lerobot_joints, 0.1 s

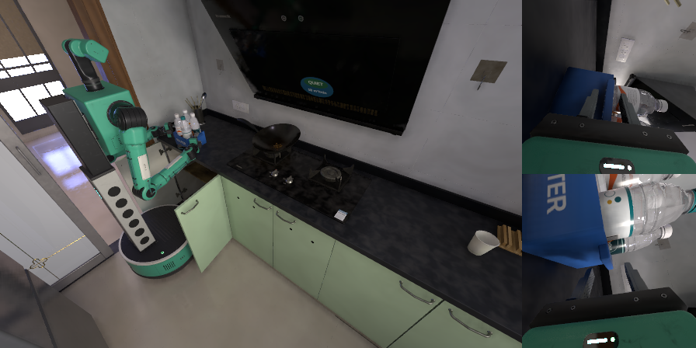R joints -15 2 -10 112 78 -27 13, 515 -70 897, 80 59 2, -1 -1 100, 58. L joints -13 8 0 111 -92 36 12, 535 164 898, 79 -61 0, 0 0 100, 40. Torso joints 702. Base. Camera -283 -1352 1687, 59 51 -63, 63 -78 -3
{"right_j1.pos": -15.5, "right_j2.pos": 1.9, "right_j3.pos": -10.2, "right_j4.pos": 112.2, "right_j5.pos": 78.3, "right_j6.pos": -26.8, "right_j7.pos": 12.8, "right_grip.pos": 53, "left_j1.pos": -13.1, "left_j2.pos": 7.8, "left_j3.pos": 0.3, "left_j4.pos": 110.6, "left_j5.pos": -92.2, "left_j6.pos": 35.9, "left_j7.pos": 12.4, "left_grip.pos": 36, "t1.pos": 701.9, "forward.pos": 0.0, "left.pos": 0.0, "turn_left.pos": 0.0}

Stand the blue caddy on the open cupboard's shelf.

{"right_j1.pos": -13.3, "right_j2.pos": 0.5, "right_j3.pos": -10.7, "right_j4.pos": 110.3, "right_j5.pos": 75.9, "right_j6.pos": -26.8, "right_j7.pos": 14.1, "right_grip.pos": 53, "left_j1.pos": -13.1, "left_j2.pos": 7.8, "left_j3.pos": 0.3, "left_j4.pos": 110.6, "left_j5.pos": -92.2, "left_j6.pos": 35.9, "left_j7.pos": 12.5, "left_grip.pos": 36, "t1.pos": 701.8, "forward.pos": 0.0, "left.pos": 0.0, "turn_left.pos": 0.0}
